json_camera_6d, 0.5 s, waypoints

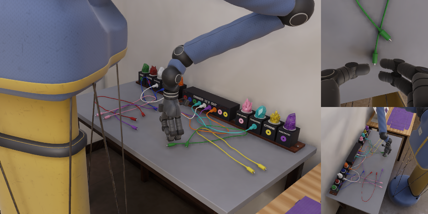R 38 123 1383, -2 91 41, 39 38 -84, 18, tips 0 -21 159, 15 20 160, -15 19 160. Base. Camera 723, 2 -91 -41
{"arm": {"position": [0.038, 0.123, 1.383], "rotation": [0.922, -0.143, 0.360, 0.387, 0.383, -0.839], "gripper": 0.018, "thumb": [0.000, -0.021, 0.159], "index": [0.015, 0.020, 0.160], "middle": [-0.015, 0.019, 0.160]}, "base": [0.000, 0.000, 0.000]}

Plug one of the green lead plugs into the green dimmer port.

{"arm": {"position": [0.038, 0.134, 1.387], "rotation": [0.923, -0.141, 0.357, 0.383, 0.384, -0.840], "gripper": 0.018, "thumb": [0.000, -0.021, 0.158], "index": [0.015, 0.021, 0.160], "middle": [-0.015, 0.019, 0.160]}, "base": [0.000, 0.000, 0.000]}
